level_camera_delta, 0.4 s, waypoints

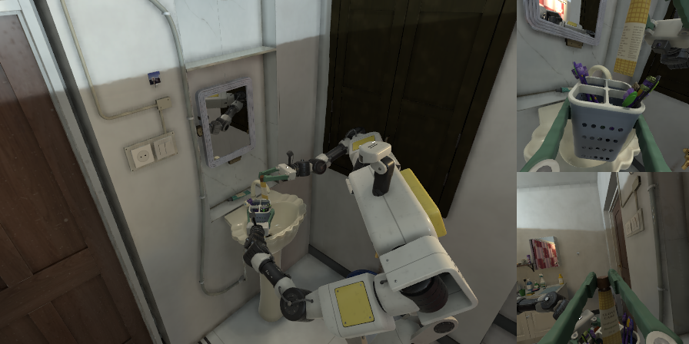R -14 786 1220, -81 -20 -56, -57 -1 82, 22. L -39 983 1198, 9 11 99, 100 -4 -9, 105. Camera 2024, -3 53 85, 100 5 0

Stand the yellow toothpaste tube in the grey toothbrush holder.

R504584502498500503490 L500500500500500500490
